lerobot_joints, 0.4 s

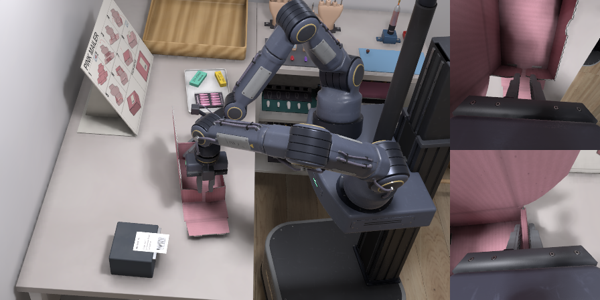R joints -43 53 -34 112 36 -10 -15, 548 -91 30, 62 -1 -78, -2 -100 0, 16. L joints 5 50 33 87 -49 66 -44, 516 92 67, 0 0 -100, -100 1 0, 20. Torso joints 473. Base. Camera 705 1253 1393, -14 -69 -71, -99 15 5
{"right_j1.pos": -42.6, "right_j2.pos": 52.7, "right_j3.pos": -34.0, "right_j4.pos": 111.5, "right_j5.pos": 35.8, "right_j6.pos": -10.1, "right_j7.pos": -15.5, "right_grip.pos": 15, "left_j1.pos": 5.5, "left_j2.pos": 50.2, "left_j3.pos": 32.8, "left_j4.pos": 87.0, "left_j5.pos": -49.3, "left_j6.pos": 65.8, "left_j7.pos": -43.7, "left_grip.pos": 18, "t1.pos": 473.0, "forward.pos": 0.0, "left.pos": 0.0, "turn_left.pos": 0.0}

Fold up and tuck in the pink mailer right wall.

{"right_j1.pos": -42.5, "right_j2.pos": 52.7, "right_j3.pos": -34.0, "right_j4.pos": 111.6, "right_j5.pos": 35.7, "right_j6.pos": -10.0, "right_j7.pos": -15.5, "right_grip.pos": 14, "left_j1.pos": 5.8, "left_j2.pos": 50.9, "left_j3.pos": 32.3, "left_j4.pos": 87.7, "left_j5.pos": -49.8, "left_j6.pos": 64.6, "left_j7.pos": -43.4, "left_grip.pos": 18, "t1.pos": 472.5, "forward.pos": 0.0, "left.pos": 0.0, "turn_left.pos": 0.0}
